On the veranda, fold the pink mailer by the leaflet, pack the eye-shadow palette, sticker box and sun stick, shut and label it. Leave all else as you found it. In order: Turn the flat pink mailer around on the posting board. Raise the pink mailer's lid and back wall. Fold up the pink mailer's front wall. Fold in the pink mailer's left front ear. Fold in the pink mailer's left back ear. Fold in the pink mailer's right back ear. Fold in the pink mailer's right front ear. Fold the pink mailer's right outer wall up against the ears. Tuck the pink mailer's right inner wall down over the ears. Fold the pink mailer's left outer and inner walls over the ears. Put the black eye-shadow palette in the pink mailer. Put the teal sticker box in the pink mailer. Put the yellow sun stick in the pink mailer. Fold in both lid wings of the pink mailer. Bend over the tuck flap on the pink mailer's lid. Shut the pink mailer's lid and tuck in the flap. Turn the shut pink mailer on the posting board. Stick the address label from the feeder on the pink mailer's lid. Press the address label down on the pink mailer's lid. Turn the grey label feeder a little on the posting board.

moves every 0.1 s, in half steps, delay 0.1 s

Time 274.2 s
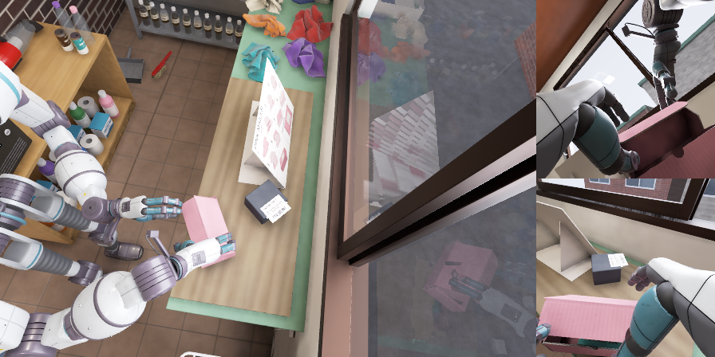C564 R476740309488587548597501522119t521480648i530634650m506636651e366754239 L450748329595530509469595504058t521481653i530403654m506402654e322758417

R482506508535480504500t500499500i500502499m500501500 L534496467490512497500
R485514505535482504500t500499500m500501500 L525492482494510499500
R488518500535482504500 L511498493
R492518498524488503500
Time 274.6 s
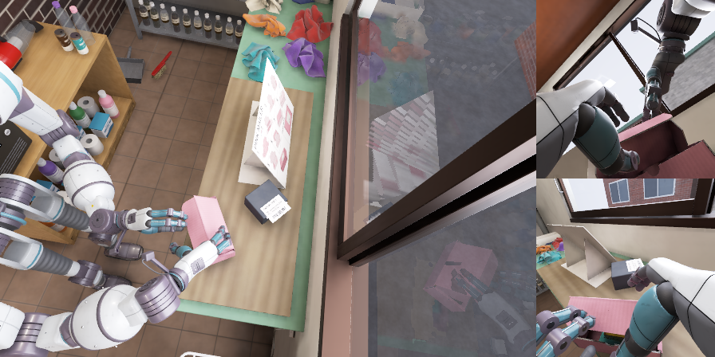C564 R472741311479572566593495535119t521480648i530636650m506637651e361756240 L456747322596528502472596500058t521481653i530403654m506402654e328759415

R497506498
R500502500502500501500
hold
R500502500
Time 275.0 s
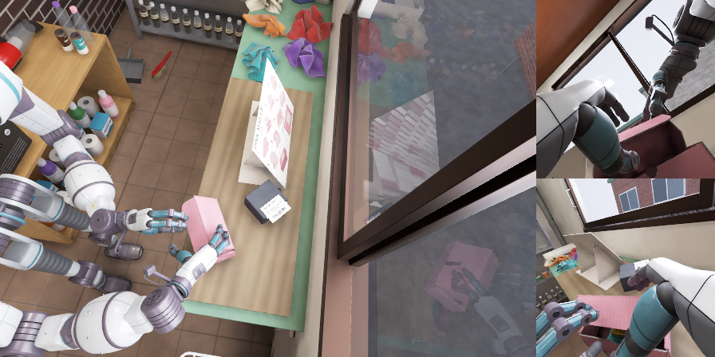C564 R471742311476567570592493538119t521479648i530637650m506637651e360757241 L456747322596528501472596500058t521481653i530403654m506402654e328759415

hold
R497500501
R497498501 L498500499
R497498501
